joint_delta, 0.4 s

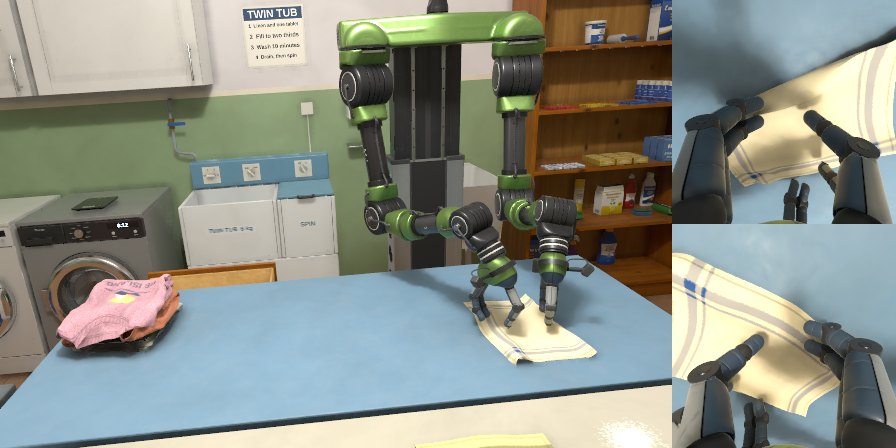R joints -25 6 101 8 -67 168, 521 -1 886, 1 1 -100, -80 -59 -2, 43, tips 0 -31 145, 12 29 146, -12 30 146. L joints -10 1 107 12 -70 163, 523 125 886, 0 0 -100, 89 -45 0, 43, tips 0 31 145, 12 -30 146, -12 -30 146. Torso joints 668. Base. Camera 1482 -430 1458, -95 7 -31, 9 99 -6

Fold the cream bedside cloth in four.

R496496487497520500501t500499500i500501500m500500500 L501497486502518495501t500501500i500500500m500499500 B500500500
